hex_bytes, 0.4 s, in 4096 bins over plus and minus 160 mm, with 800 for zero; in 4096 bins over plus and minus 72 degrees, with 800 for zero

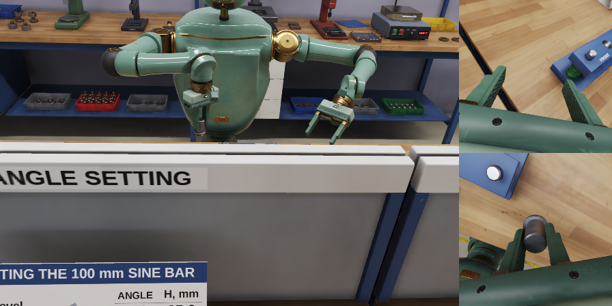R -71 628 1179, -2 100 -1, -73 -2 -68, 28. L 323 644 1155, -54 59 -60, -74 0 67, 80. Base. Camera 806, 2 53 85, 100 -4 0

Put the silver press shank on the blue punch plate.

B135057787FB807621FF6800800800800800800456800800800
